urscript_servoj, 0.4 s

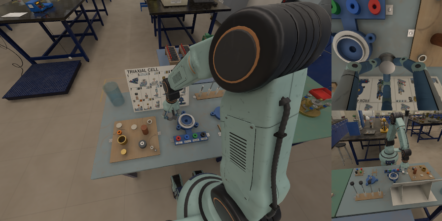R joints -14 21 115 -2 36 -44, 409 110 92, 0 1 -100, 50 87 1, 32, tips 0 -23 146, 21 13 146, -20 12 146. Torso joints 272. Base. Camera 44 198 683, 56 -9 -82, -16 -99 0
servoj([-0.2477, 0.3625, 2.0095, -0.0384, 0.6286, -0.7758])
rq_move(198)
set_thumb([0.000, -0.023, 0.146])
set_index([0.021, 0.013, 0.146])
set_middle([-0.020, 0.012, 0.146])
set_torso([0.272])
set_base([0.000, 0.000, 0.0000])

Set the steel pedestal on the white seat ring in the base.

servoj([-0.0378, 0.2947, 2.0976, 0.0016, 0.6091, -1.0156])
rq_move(225)
set_thumb([0.000, -0.008, 0.140])
set_index([0.002, 0.002, 0.137])
set_middle([-0.002, 0.001, 0.137])
